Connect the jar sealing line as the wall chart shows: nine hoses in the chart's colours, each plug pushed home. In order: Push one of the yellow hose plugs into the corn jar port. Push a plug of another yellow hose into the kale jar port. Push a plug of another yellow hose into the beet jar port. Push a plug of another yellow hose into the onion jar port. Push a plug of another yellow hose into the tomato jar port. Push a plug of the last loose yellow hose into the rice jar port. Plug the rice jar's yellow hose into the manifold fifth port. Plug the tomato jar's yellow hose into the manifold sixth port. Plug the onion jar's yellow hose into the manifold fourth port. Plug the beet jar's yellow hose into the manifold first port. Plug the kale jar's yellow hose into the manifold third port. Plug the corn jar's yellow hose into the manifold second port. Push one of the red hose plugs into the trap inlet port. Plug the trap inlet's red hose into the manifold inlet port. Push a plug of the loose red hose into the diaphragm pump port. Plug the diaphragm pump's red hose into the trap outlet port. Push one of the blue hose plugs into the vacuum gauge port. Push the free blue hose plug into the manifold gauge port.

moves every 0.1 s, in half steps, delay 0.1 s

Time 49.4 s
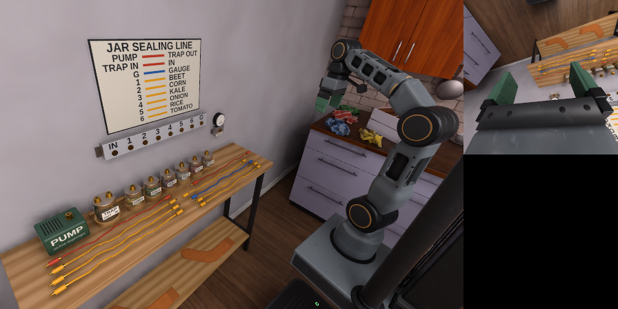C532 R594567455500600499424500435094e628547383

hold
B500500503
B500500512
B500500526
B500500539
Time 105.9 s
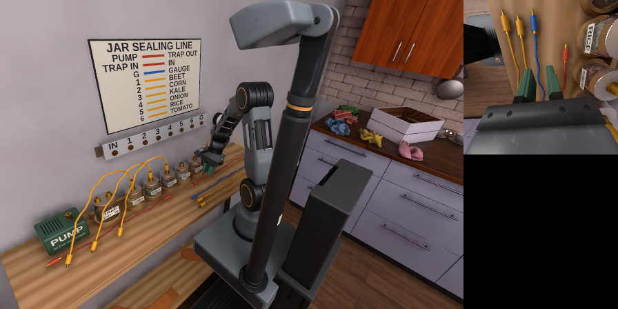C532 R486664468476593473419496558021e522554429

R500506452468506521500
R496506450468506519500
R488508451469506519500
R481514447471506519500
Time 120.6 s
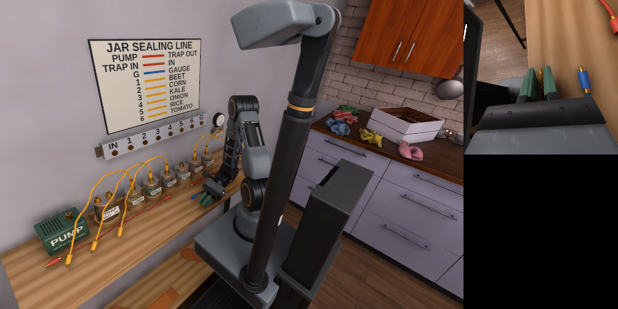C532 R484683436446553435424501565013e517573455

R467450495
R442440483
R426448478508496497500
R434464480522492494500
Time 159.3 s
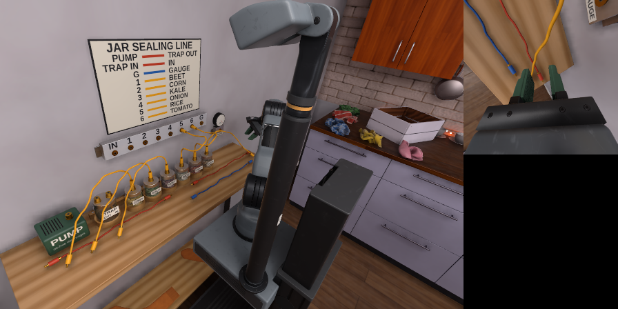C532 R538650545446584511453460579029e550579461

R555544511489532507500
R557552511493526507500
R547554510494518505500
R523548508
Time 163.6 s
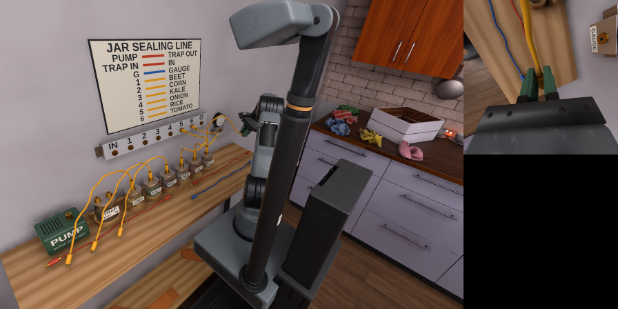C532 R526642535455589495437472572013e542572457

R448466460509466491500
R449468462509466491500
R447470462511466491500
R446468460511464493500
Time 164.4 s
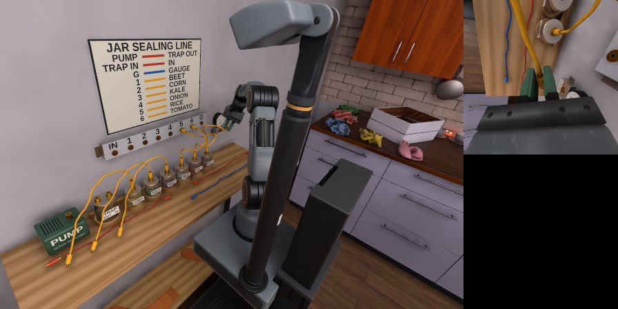C532 R503628518470595491407473525013e531559441

R447470462511466493500
R447470462511466493500
R446468460511464493500
R446466460512464495500
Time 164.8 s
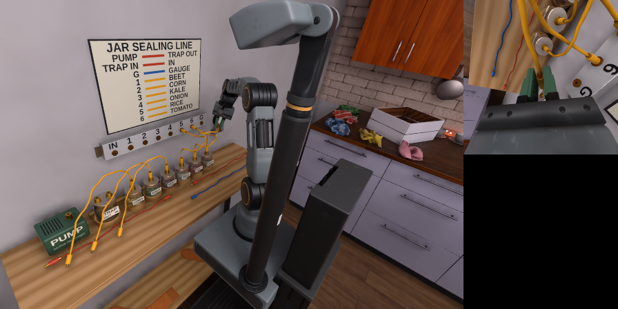C532 R492621509478597493403477498013e527555433

R447468462512466495500
R447468462511466493500
R447470462511466493500
R444472461512466495500
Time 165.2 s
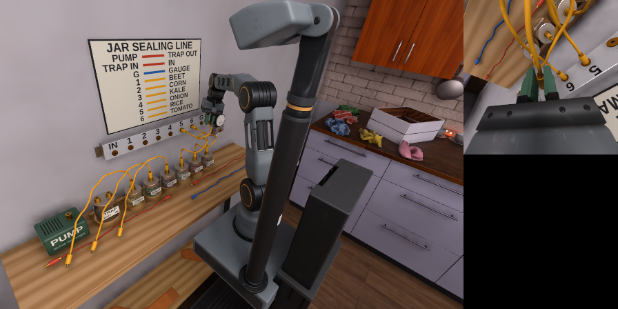C532 R480614501484599497406483471013e524553427

R442476461512466497500
R442480461512464497500
R440490459512464495500
R438504459512466495500
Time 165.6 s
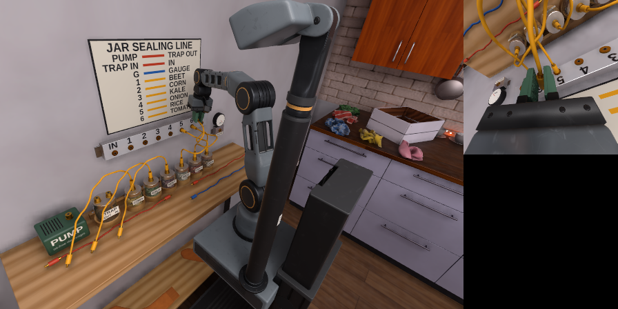C532 R468609493487599502417490446013e522552422

R438530459512468495500
R441554463510472497500
R450570474506482497500
R461574487502492500500
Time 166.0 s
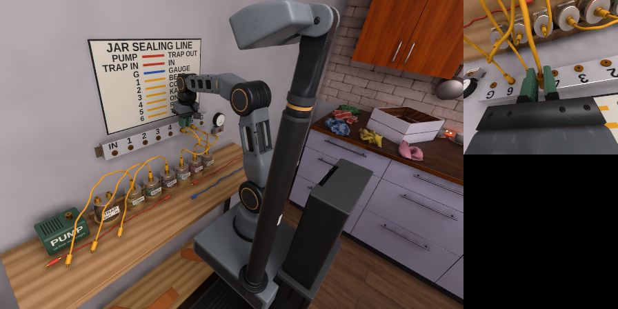C532 R455615484490599508432499427013e518552420

R476564498
R486546503500498500500
R494524505
hold
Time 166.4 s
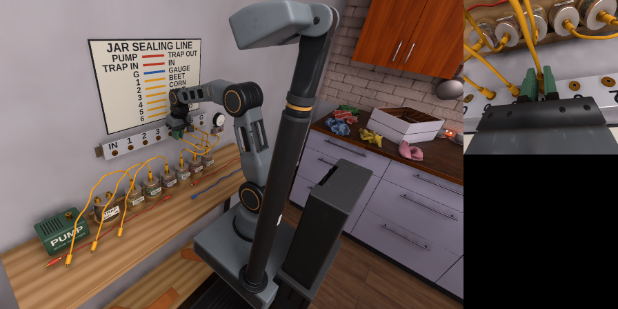C532 R449628483490599508435500424013e513554423

R502500500
hold
hold
hold
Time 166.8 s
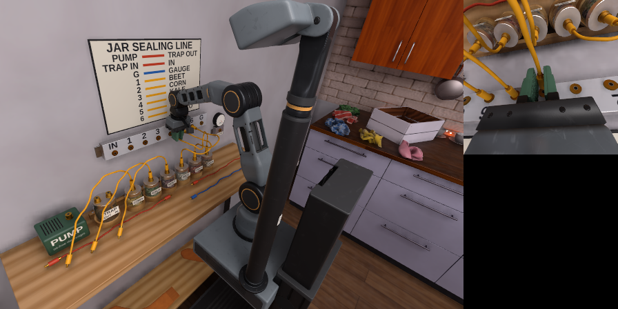C532 R449629483490599508435500424013e512555423

R500500504
R499502506
R495502508
R493500509
R493498509
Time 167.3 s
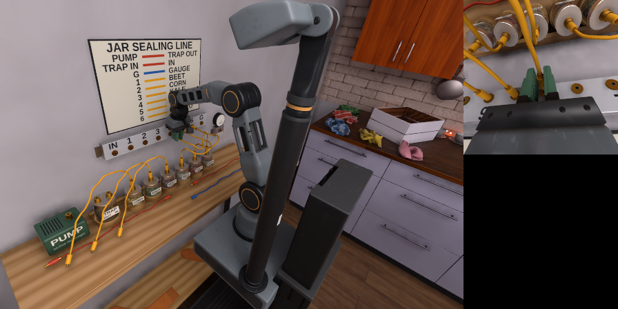C532 R448629484490599508435500424013e512555424

R493500507
R493500507
R492500505
R494500505
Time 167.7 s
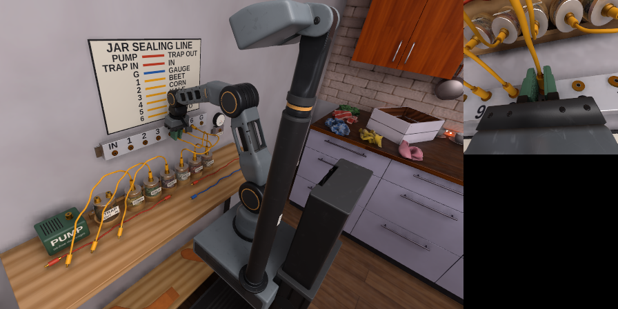C532 R446629486490599508435500424013e510556425

R495498506
R495498506
R493498507
R493498507
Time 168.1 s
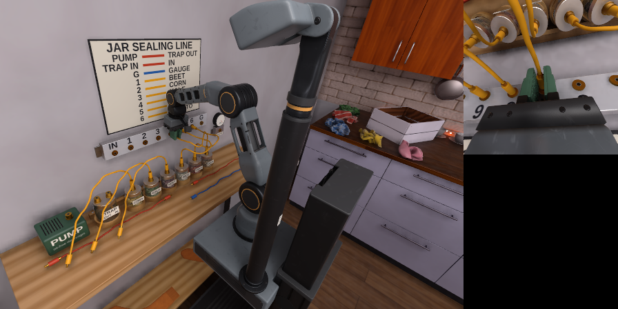C532 R446629486491599508435500424013e509557426

R493498507
R491498509
R489498511
R485498513
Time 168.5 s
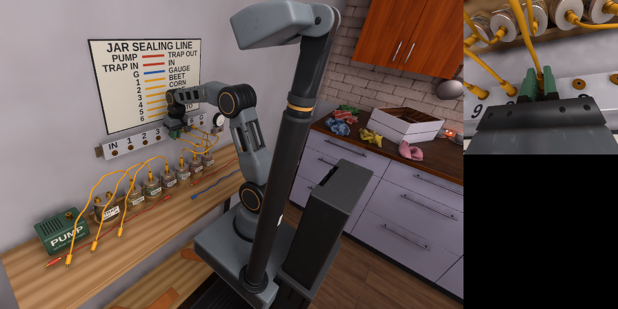C532 R445629486491599507435500424013e509557427

R483500515
R481500516
R481500516
R477500518
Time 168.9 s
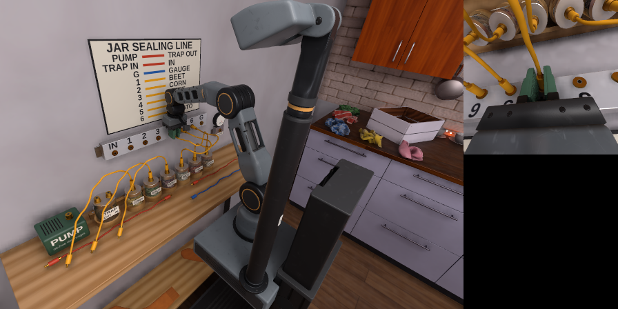C532 R444629487492599507435500424013e507558428

R496502504502500502500
hold
hold
hold
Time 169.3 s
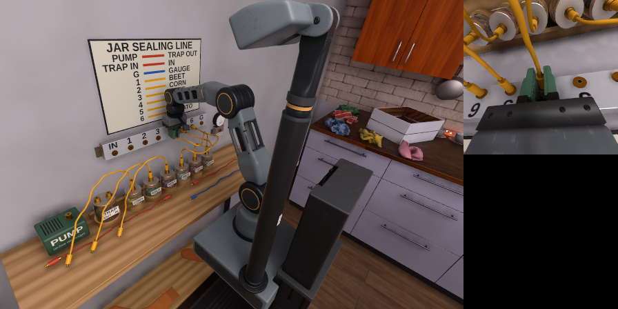C532 R444629487492599507435500424013e508558428

hold
hold
R498500502500500500500
hold
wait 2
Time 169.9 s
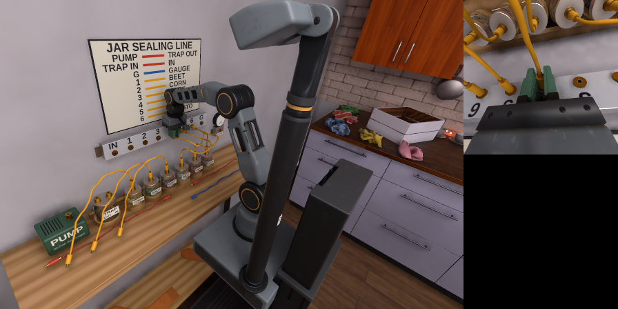C532 R444629487492599507435500424013e507558428

R500500500500500500500
hold
hold
hold
R500500500500500500516
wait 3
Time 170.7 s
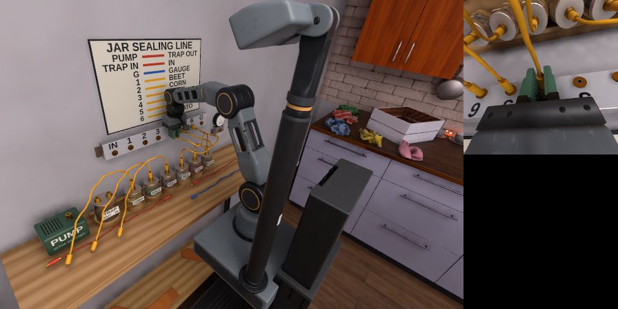C532 R444629487493599507435500424018e507558428

hold
hold
R500498500
R503480494502500504500
R510460481
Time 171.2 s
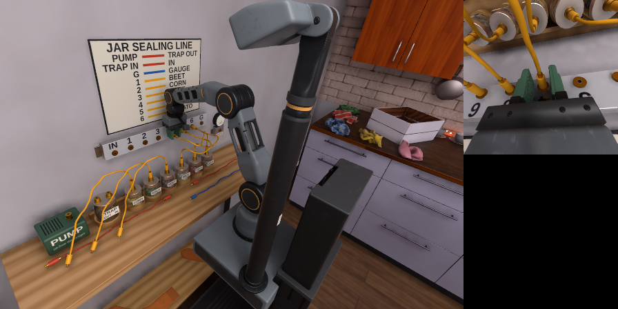C532 R444629487492599507435500424029e507558428

R516452450502494500500
R513462423504486496500
R511474413505478494500
R509486421507470491500
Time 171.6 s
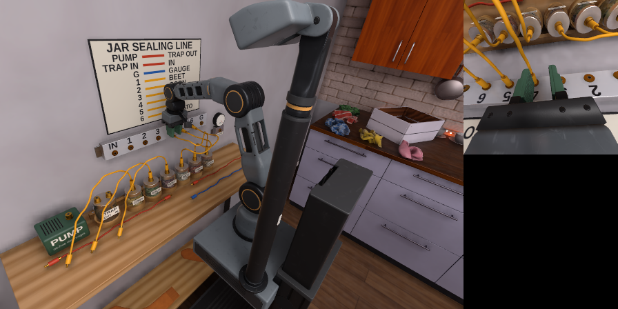C532 R447620475492599509441503420029e514553419

R506494431507466487500
R504496435507464487500
R504498435507464487500
R505498437507464489500
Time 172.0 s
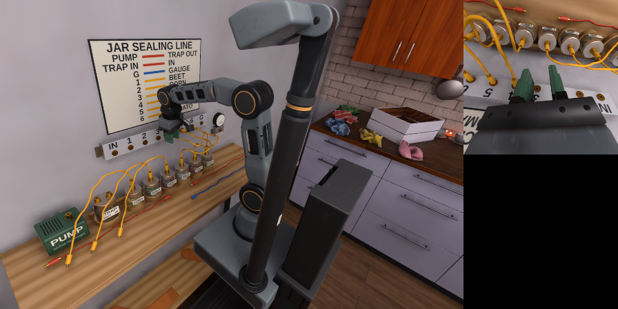C532 R448618460497599514463512408029e519550411

R503498438507464489500
R503496438507466489500
R503498438507466489500
R503498438507464489500
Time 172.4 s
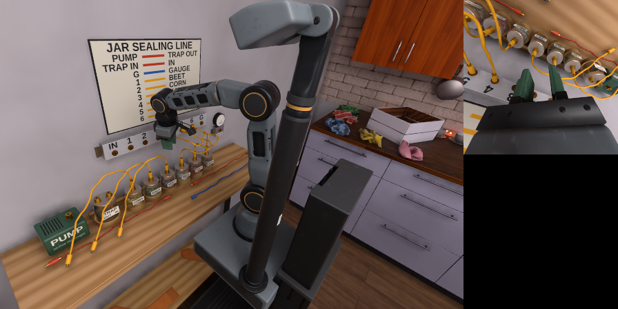C532 R449618446501598519490519402029e524548405

R501502438507464489500
R499504438505466492500
R493510438505466492500
R491514439507464489500
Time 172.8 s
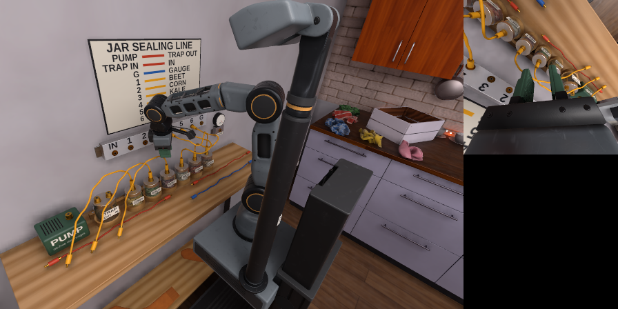C532 R449618433502597525518524405029e527548402

R485518443507464489500
R481524445507464491500
R477530448507464491500
R474532452507464491500
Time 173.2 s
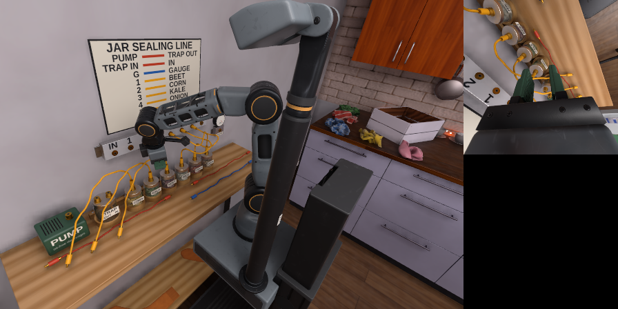C532 R445623421501595531544527415029e525548401

R470536458507464491500
R469538463507464493500
R467542465507464493500
R465544467507464491500
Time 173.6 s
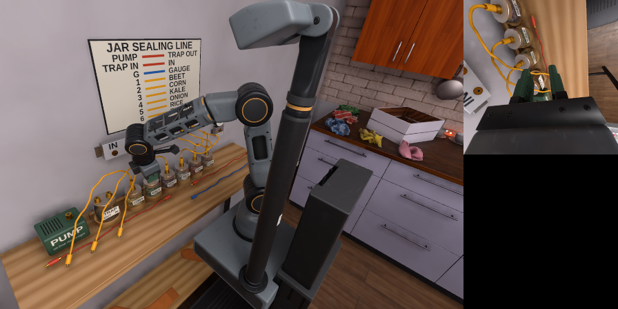C532 R439631412498593537567528432029e518549399

R465544469507464491500
R465544469507464493500
R465542469507464493500
R463542469507466493500
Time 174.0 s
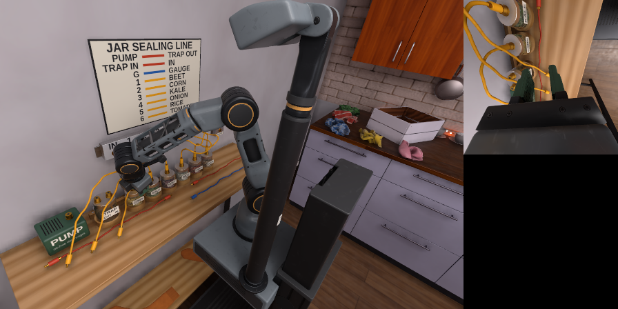C532 R431640405493591541585527454029e508552396

R463544469509464493500
R463544469509464493500
R463548467507464493500
R459554465507466493500
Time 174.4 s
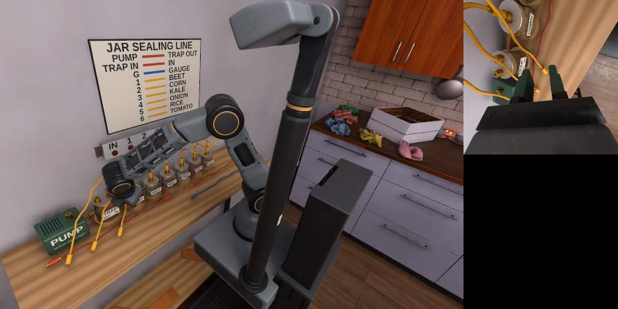C532 R423650398487589544595524480029e499557392

R457562468506474495500
R459564469504482498500
R470556482502490498500
R482544498
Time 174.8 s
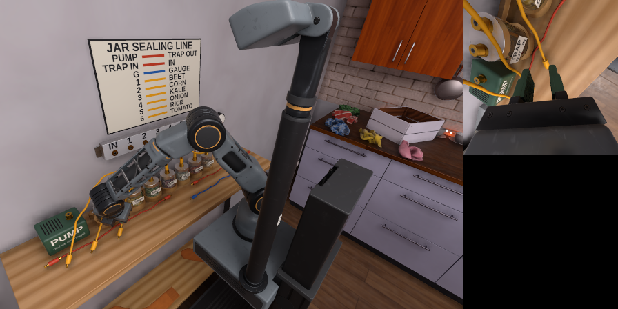C532 R415663391483588545598520498029e488565387

R492524505
hold
hold
hold
